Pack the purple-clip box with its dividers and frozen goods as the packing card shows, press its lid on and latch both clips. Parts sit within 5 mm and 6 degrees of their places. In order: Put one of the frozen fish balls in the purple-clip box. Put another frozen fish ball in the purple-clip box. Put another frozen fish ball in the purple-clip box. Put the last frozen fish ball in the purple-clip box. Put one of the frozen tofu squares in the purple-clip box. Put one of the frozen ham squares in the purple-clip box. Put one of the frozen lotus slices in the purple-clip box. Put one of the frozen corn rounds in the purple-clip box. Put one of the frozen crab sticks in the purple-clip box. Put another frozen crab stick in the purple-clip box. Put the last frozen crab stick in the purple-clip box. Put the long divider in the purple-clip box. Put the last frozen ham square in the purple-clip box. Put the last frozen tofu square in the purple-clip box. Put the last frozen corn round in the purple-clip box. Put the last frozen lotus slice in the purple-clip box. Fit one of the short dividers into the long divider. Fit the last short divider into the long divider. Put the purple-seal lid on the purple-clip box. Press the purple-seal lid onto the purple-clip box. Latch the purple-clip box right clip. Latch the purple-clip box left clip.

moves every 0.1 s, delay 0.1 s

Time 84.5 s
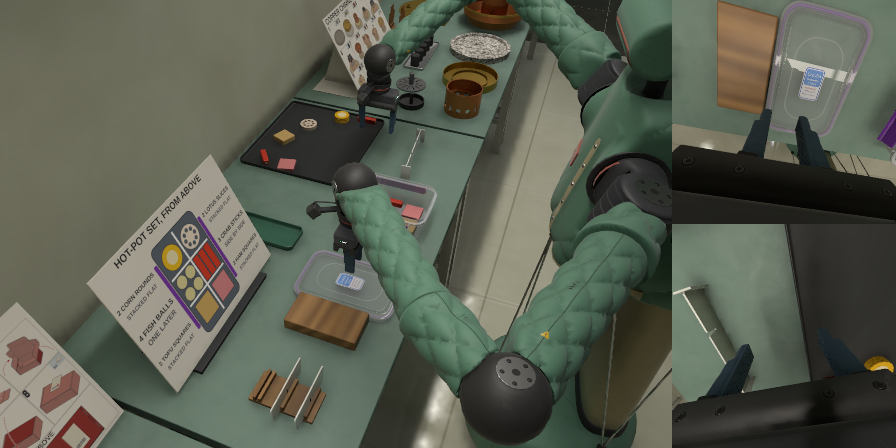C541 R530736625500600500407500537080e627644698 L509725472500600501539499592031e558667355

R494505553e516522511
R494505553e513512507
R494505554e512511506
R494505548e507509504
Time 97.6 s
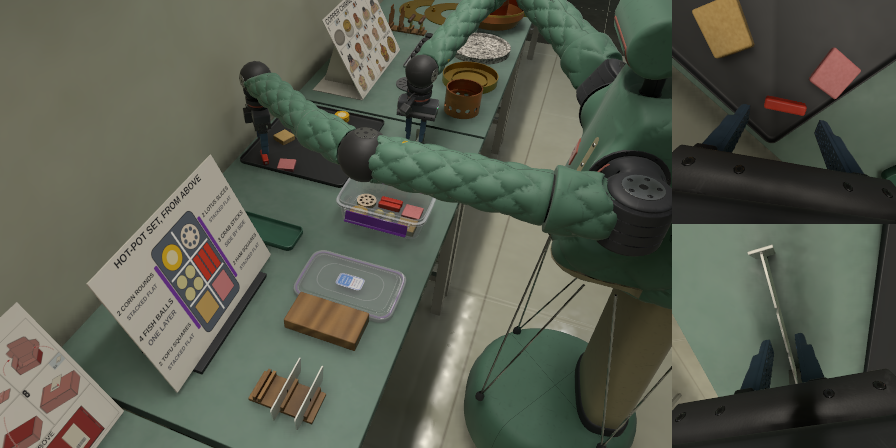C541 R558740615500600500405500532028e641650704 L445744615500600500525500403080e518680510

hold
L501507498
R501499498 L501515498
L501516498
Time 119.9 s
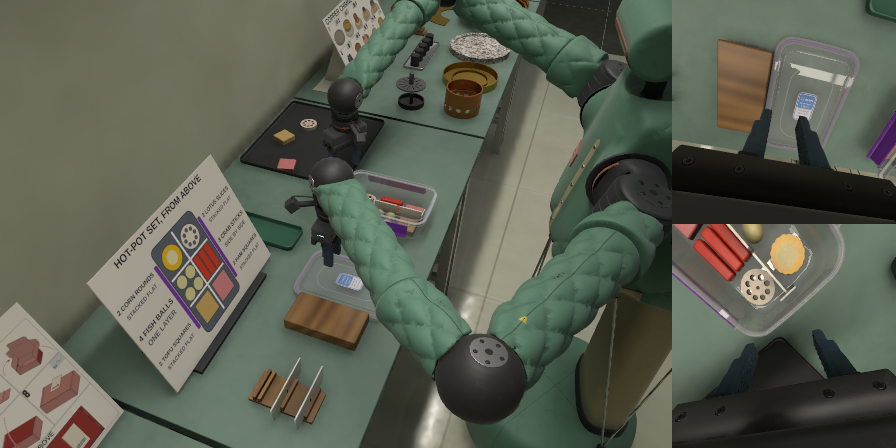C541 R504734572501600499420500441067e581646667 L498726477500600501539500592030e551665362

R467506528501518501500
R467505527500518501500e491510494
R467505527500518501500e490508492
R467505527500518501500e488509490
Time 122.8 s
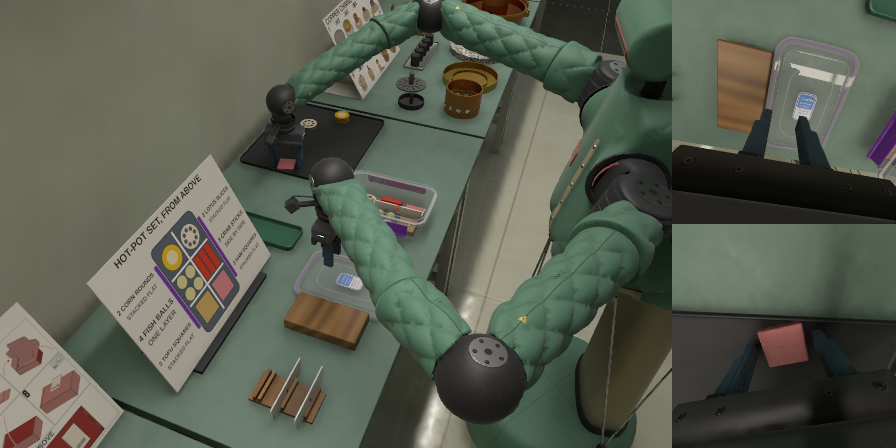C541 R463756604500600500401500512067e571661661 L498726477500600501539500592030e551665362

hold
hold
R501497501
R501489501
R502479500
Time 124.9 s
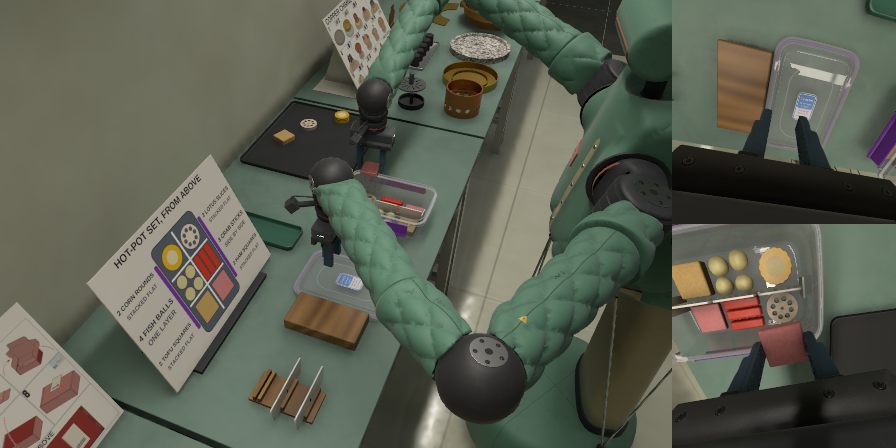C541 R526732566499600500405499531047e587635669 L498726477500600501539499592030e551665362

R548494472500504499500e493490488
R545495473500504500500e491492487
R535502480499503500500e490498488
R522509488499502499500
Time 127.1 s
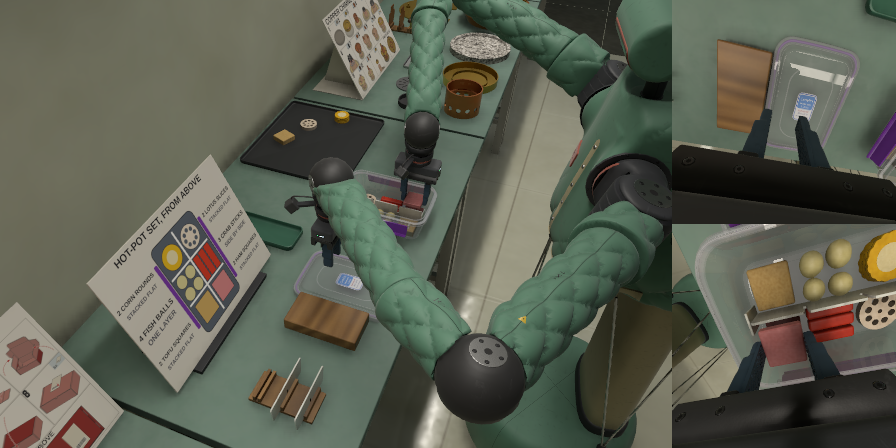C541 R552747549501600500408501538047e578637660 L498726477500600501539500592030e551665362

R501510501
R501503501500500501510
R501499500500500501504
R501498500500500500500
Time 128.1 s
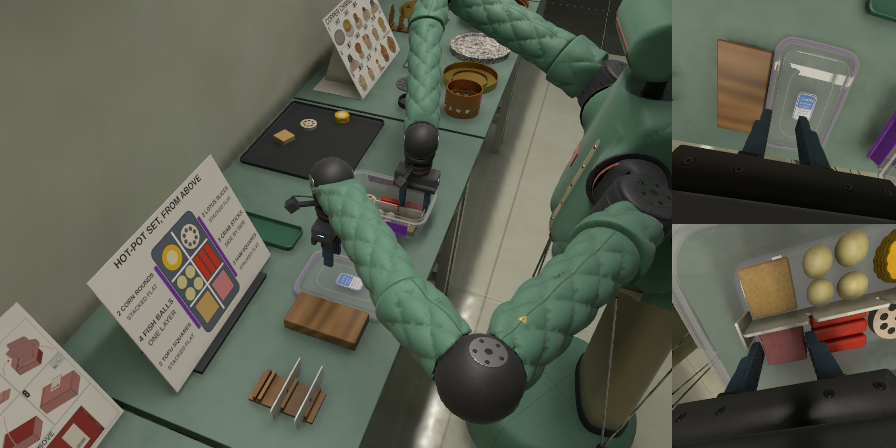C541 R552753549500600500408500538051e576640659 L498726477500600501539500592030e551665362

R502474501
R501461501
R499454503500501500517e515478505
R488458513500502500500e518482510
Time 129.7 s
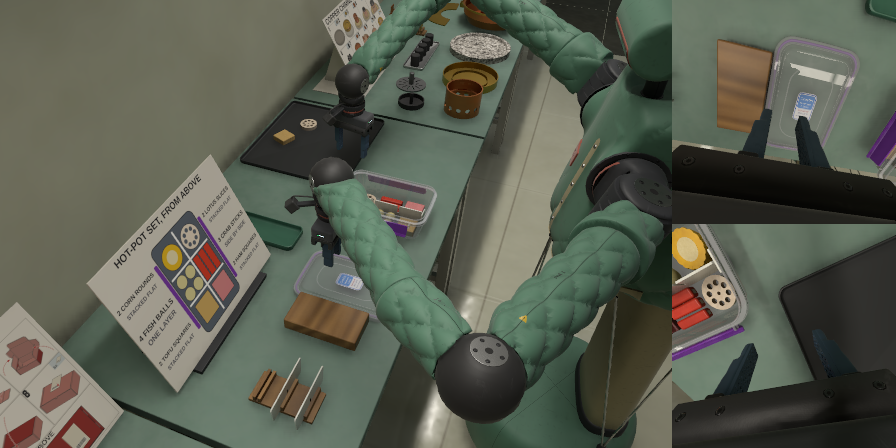C541 R509734592501600500416501555068e594640677 L498726477500600501539500592030e551665362

R463504537501504501500
R462504538501504501500e488512494
R463504537500505501500e486511492
R463503536500505501500
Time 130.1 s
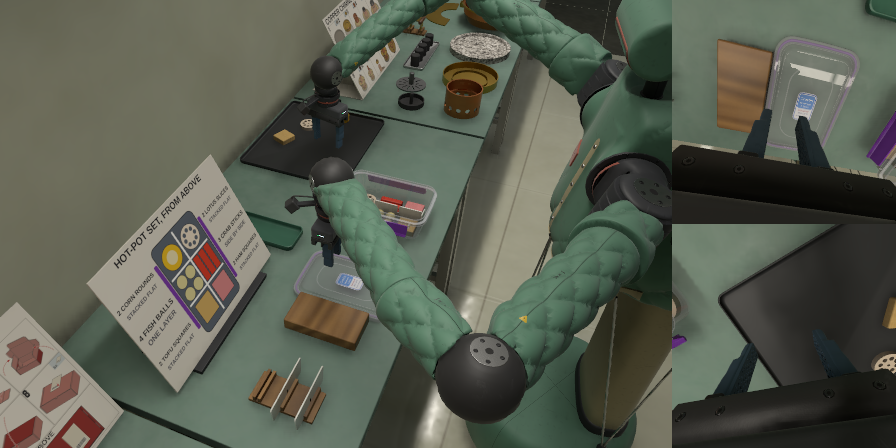C541 R492737608500600500420500560068e592644677 L498726477500600501539500592030e551665362

R462503538500505501500
R464504537500505500500
R463504537501505500500
R464504536501504501500
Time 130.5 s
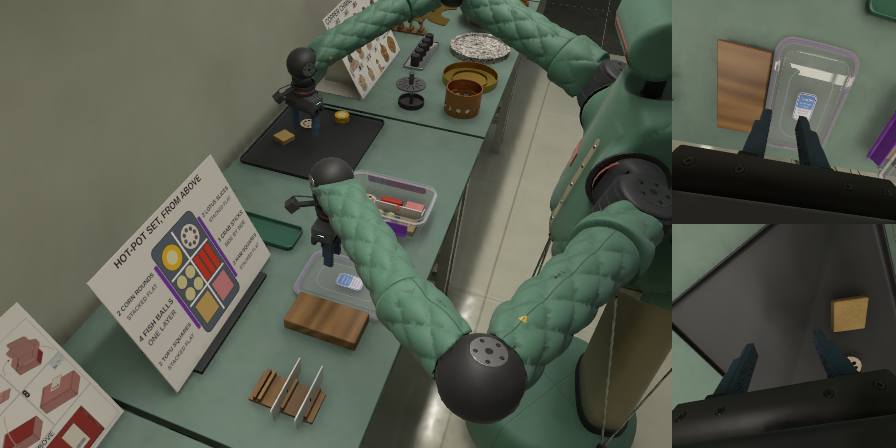C541 R475738625501600499425501567068e588649675 L498726477500600501539500592030e551665362

R465504535500504501500e476516481
R474509526500503501500e478516482
R485512514501502501500e484518487
R495509506e488515491
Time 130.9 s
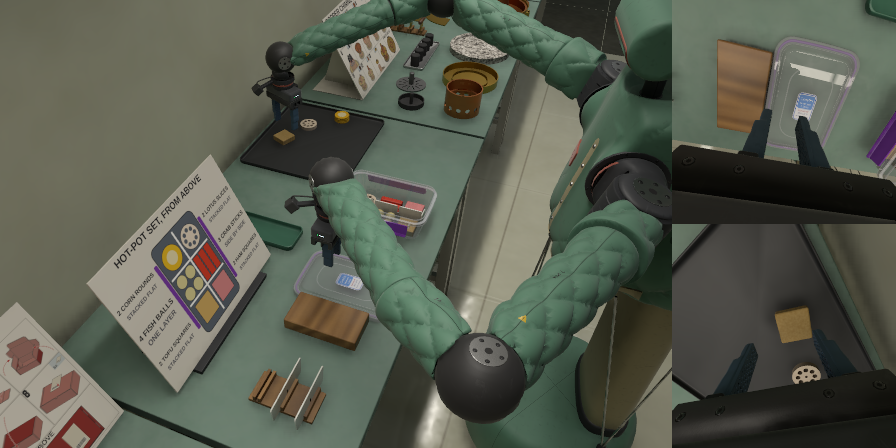C541 R461742639501600499429501571068e581654670 L498726477500600501539500592030e551665361

R499502502
hold
hold
R501507500
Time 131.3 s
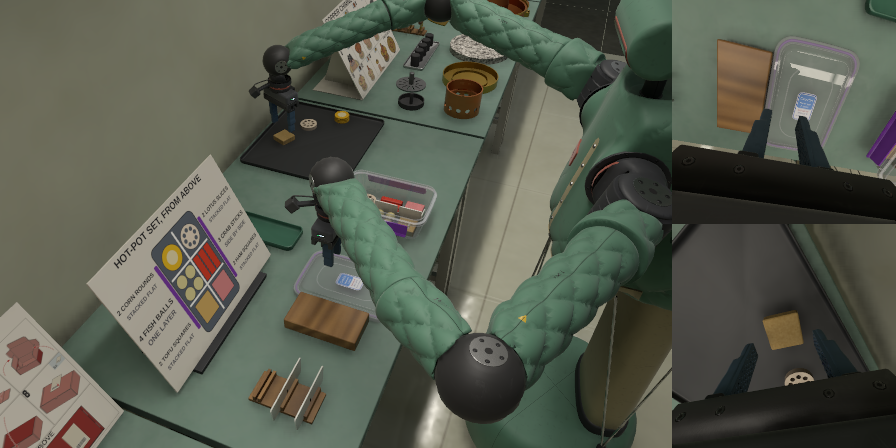C541 R459745641500600500430500571068e579657669 L498726477500600501539500592030e551665361

R501515500
R502517501
R502514501
R501511501
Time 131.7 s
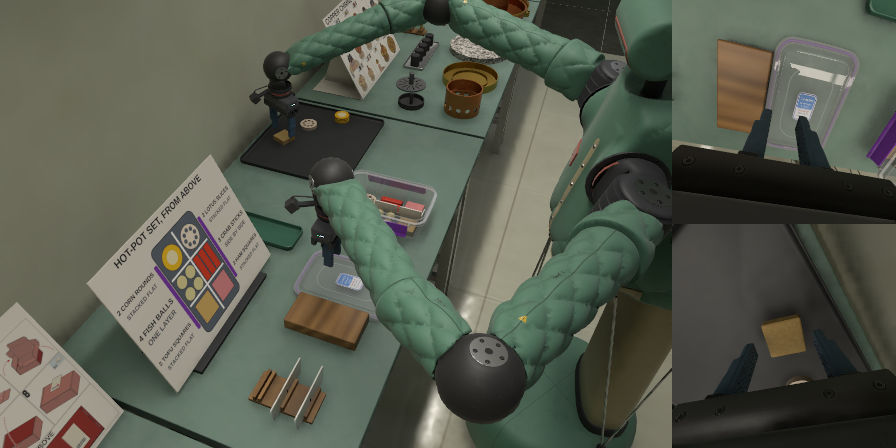C541 R459750640500600500430500571068e579659669 L498726477500600501539500592030e551665361

R501510500
hold
R502501501
R501499501500500501473
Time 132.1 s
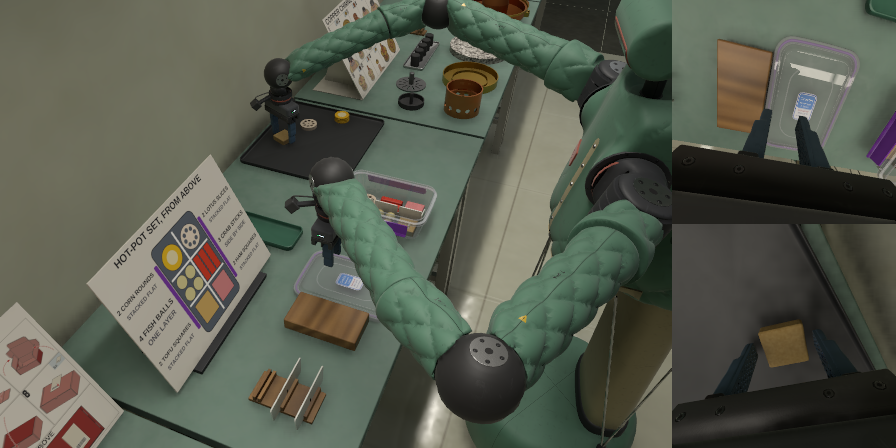C541 R459755640500600500430500571068e578662669 L498726477500600501539500592030e551665361

hold
hold
hold
hold
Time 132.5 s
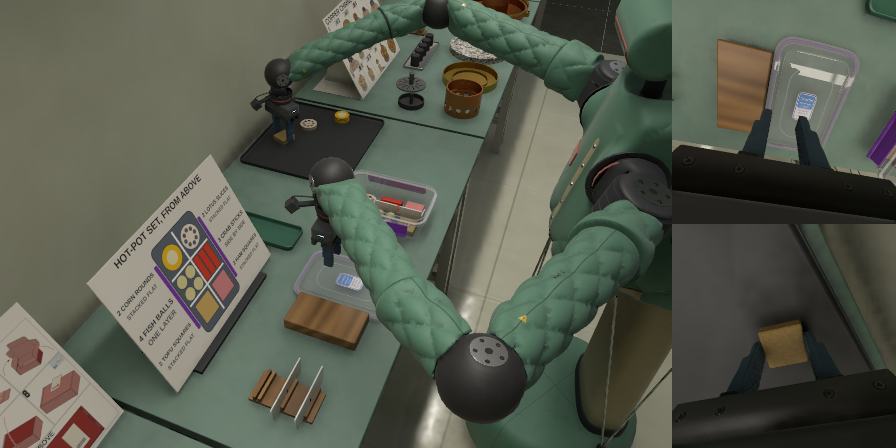C541 R459755640500600500430499571047e578662669 L498726477500600501539500592030e551665361

hold
hold
R502490501
R502479500
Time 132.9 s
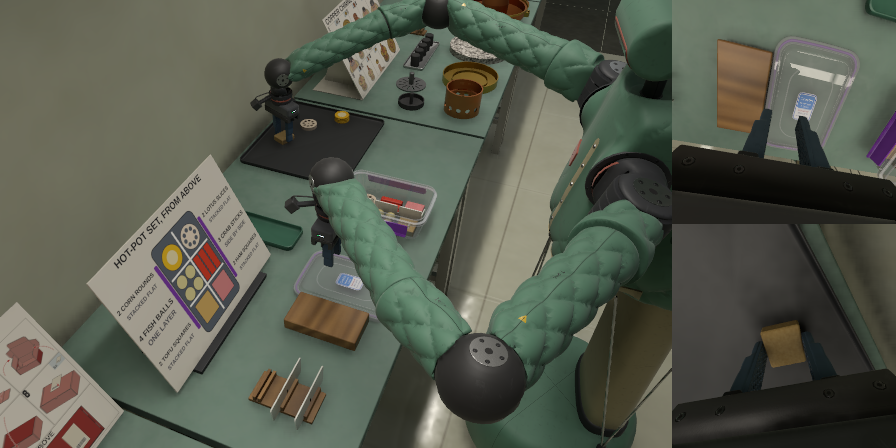C541 R459755640500600500430500571043e578662669 L498726477500600501539500592030e551665361

R505466496e498488495
R510459490500499500500e501484497
R520464478500497500500e504483500
R530479467500496499500e506487502
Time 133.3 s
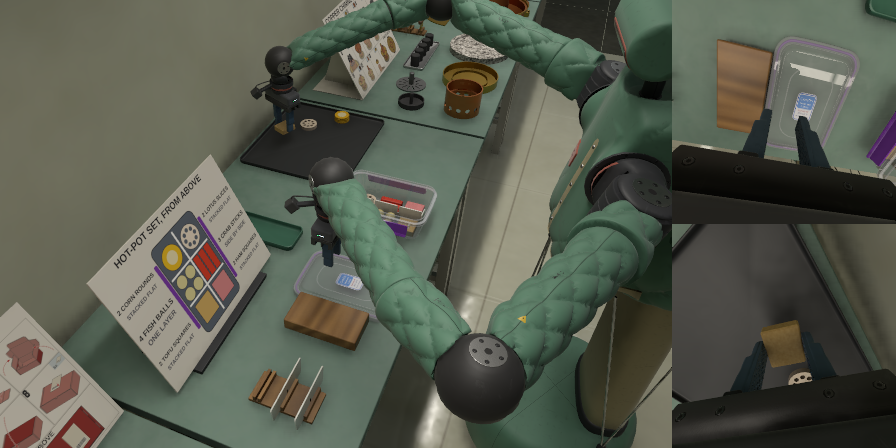C541 R461742638499600500430499571043e581655670 L498726477500600501539500592030e552665361

R534490462500496500500e505493503
R535494460499496500500e504494502
R536495459499495499500e502494500
R536495460500495499500e500494498
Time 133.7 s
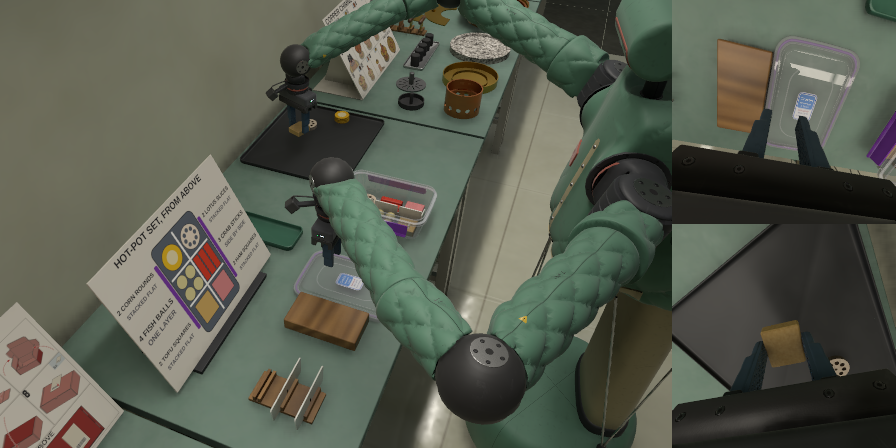C541 R474736622499600500425499566043e587647673 L498726477500600501539499592030e551665361

R536495459500496500500e499494497
R536495459499496500500e498494496
R536495460499495499500
R536495460500495499500
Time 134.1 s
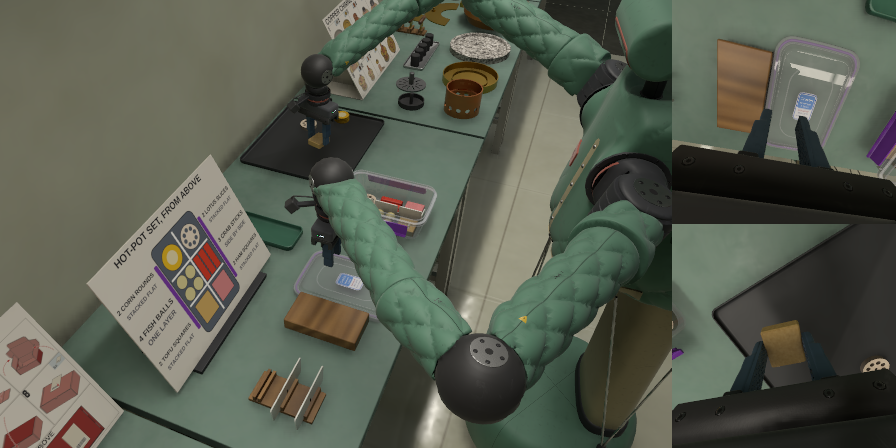C541 R490734603499600500421499561043e589642674 L498726477500600501539499592030e551665361

R535496460500496500500
R535495459499496500500
R535495460499495499500e491494489
R536495459500495499500e489492486
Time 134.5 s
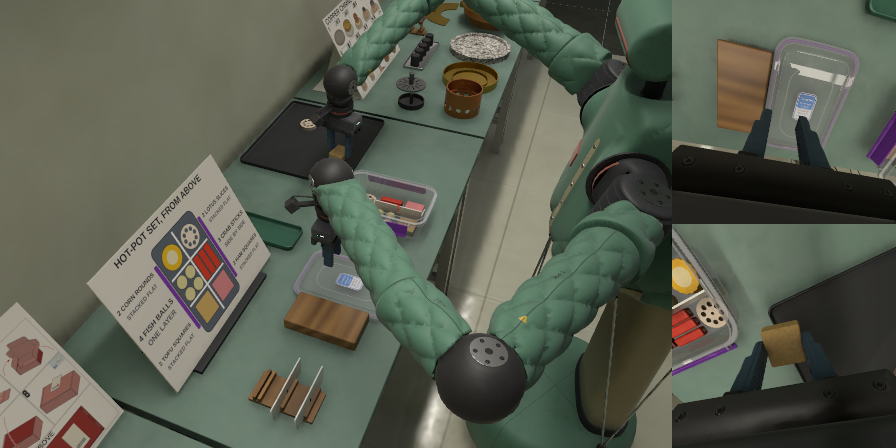C541 R505733585499600500417499555043e589639672 L498726477500600501539499592030e551665362

R536495459500496500500e488494486
R536495459499496500500e487495485
R535494460499495500500e486494483
R535494460500495500500e484494480
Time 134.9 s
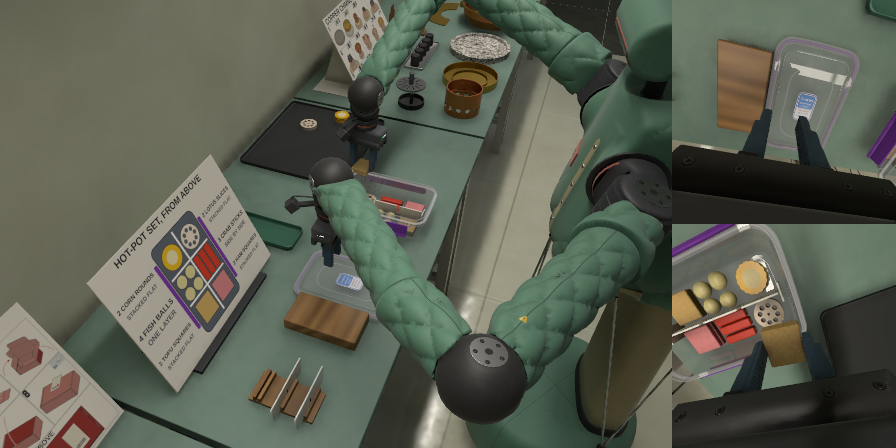C541 R520731567499600500413499549043e586634667 L498726477500600501539499592030e551665362

R536495460500495499500e483495478
R536495460499496499500e483495477
R535495459499496500500e482495474
R533496462500496500500e481496473
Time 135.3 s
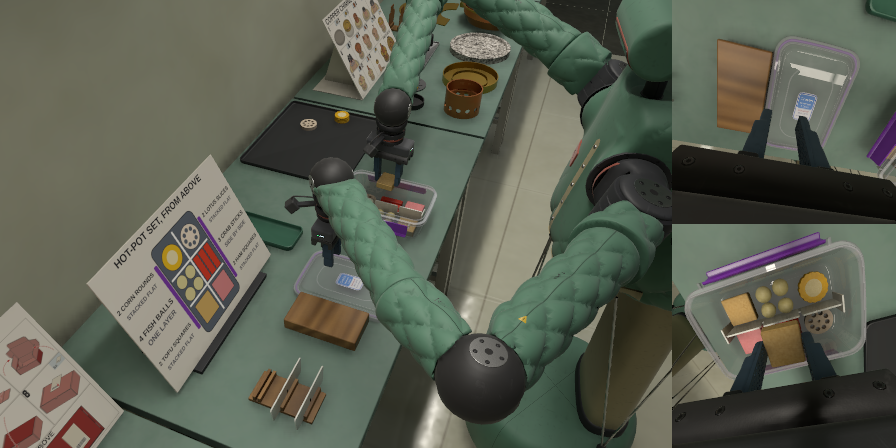C541 R535729548500600500410500543043e580629658 L498726477500600501539499592030e551665362

R526503472500497500500e483502478
R517509483499498500500e486506485
R508508493
hold
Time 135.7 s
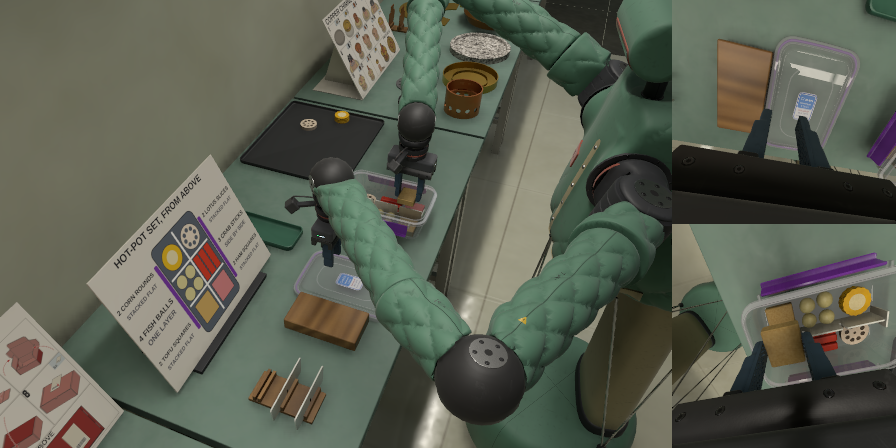C541 R546731535499600500408499539043e574627648 L498726477500600501539499592030e551665362

hold
hold
R501512500
R501525500
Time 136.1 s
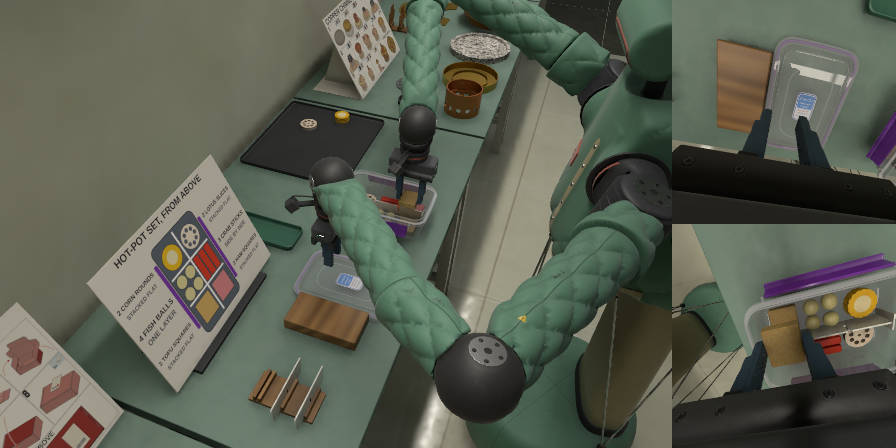C541 R546732535500600500408500539043e573627648 L498726477500600501539500592030e551665362

R501531501
R501530501
R501525501e489517492
R502519501
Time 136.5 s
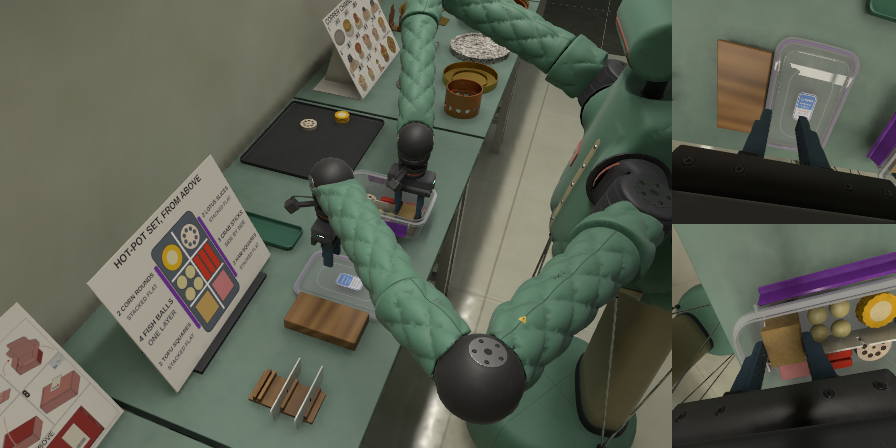C541 R546745535500600500408500539043e568635646 L498726477500600501539499592030e551665362

R502509500
R502502500500500500508
hold
hold
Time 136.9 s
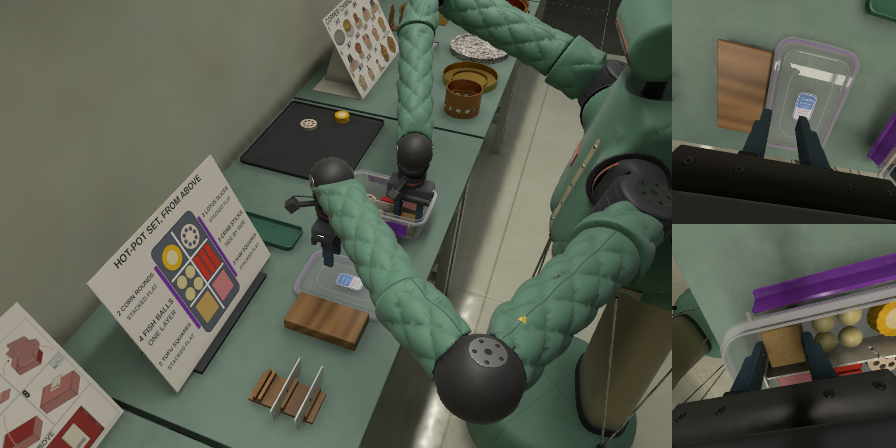C541 R547750534500600500408500539043e567638645 L498726477500600501539500592030e551665362

hold
hold
R501499501
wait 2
R501487501
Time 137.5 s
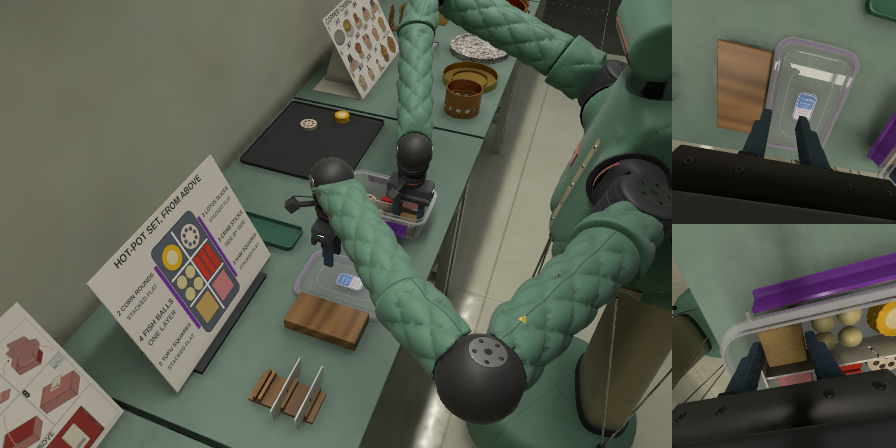C541 R546750535500600500408500539051e567638645 L498726477500600501539500592030e551665362

R501475501
R501462502
R500456506500500500516e515480509
R494463521e521485519
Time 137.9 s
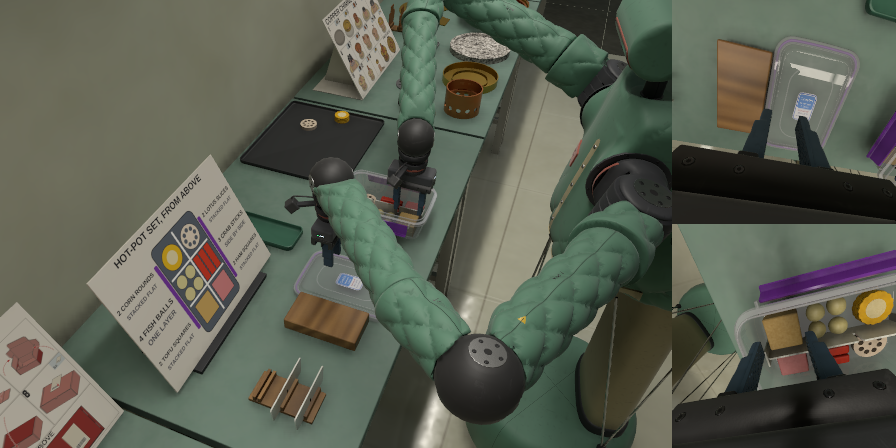C541 R546738535500600500408500539051e570633647 L498726477500600501539499592030e551665362

R489477536e524498530
R486490547e525508536
R486500550e523512534
R486504550e523514533
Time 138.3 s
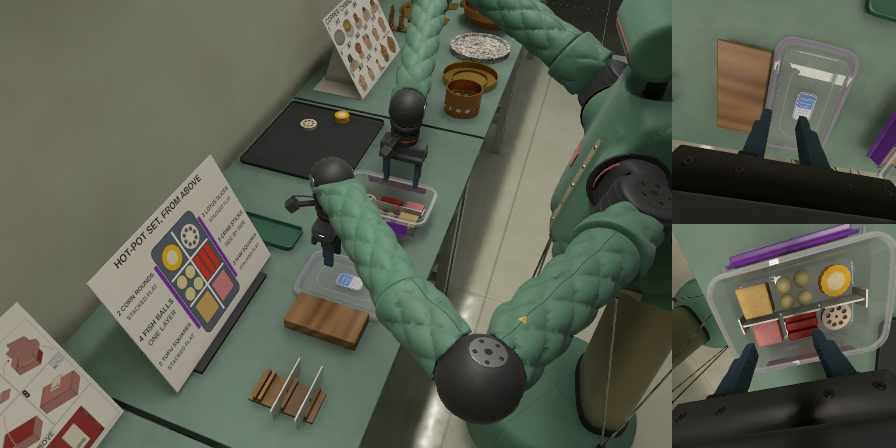C541 R541730551500600500408500539067e582629660 L498726477500600501539500592030e551665362

R486503550e523514530
R486503549e523514528
R485503550e523514526
R485504551e523514524
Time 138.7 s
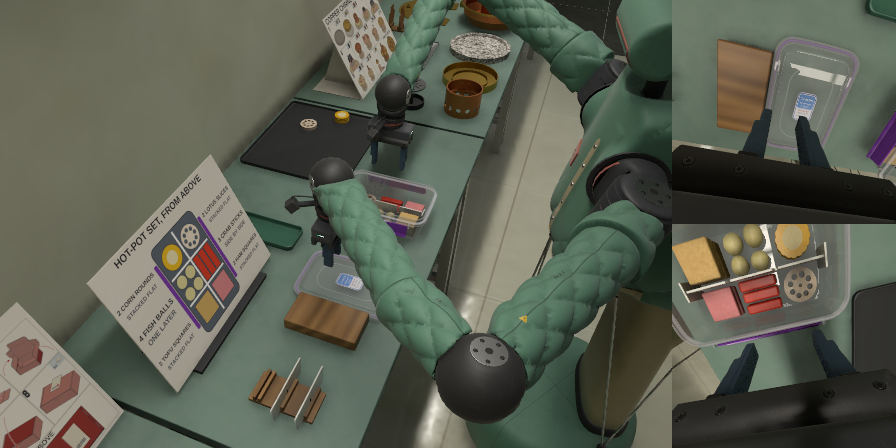C541 R534732573500600500408500539067e594633674 L498726477500600501539499592030e551665362

R485503550e521513521
R485503550e519515519
R486503550e518513517
R486503550e517512515
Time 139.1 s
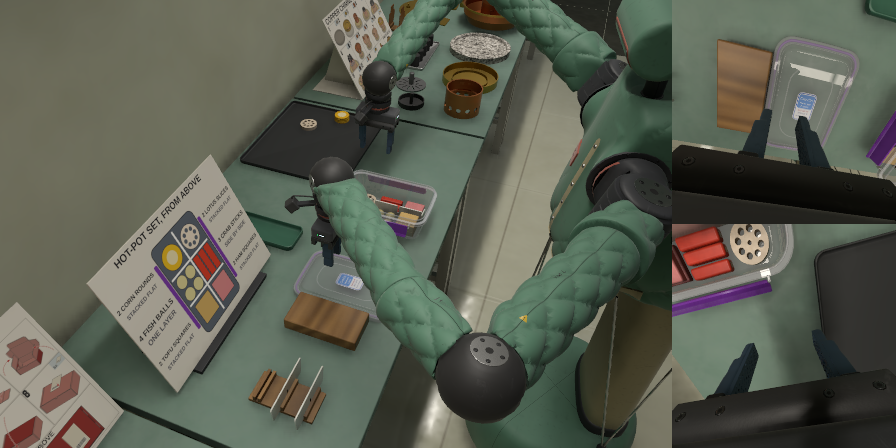C541 R528734595500600500408500539067e606639685 L498726477500600501539500592030e551665362

R485503551e516513514
R486504550e513513511
R485503551e512512510
R485503549e509511508
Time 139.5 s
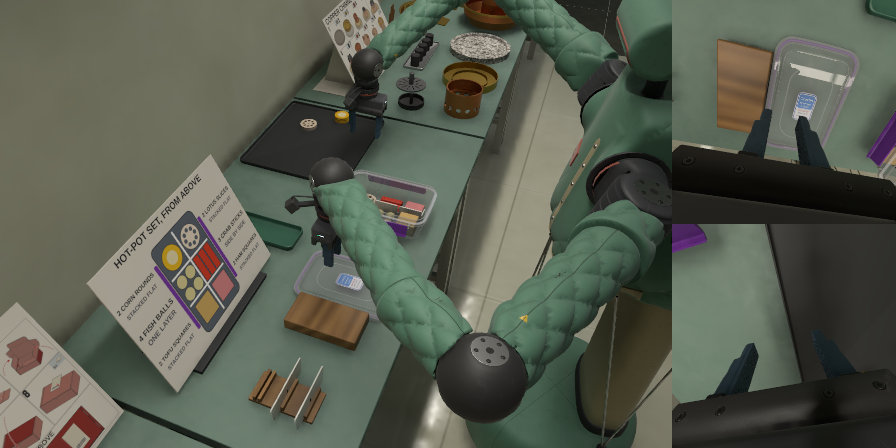C541 R521736618500600500408500539067e616643692 L498726477500600501539500592030e551665362

R486503549e508511507
R486503549e505511505
R485503550e503510504
R485503550e501509503
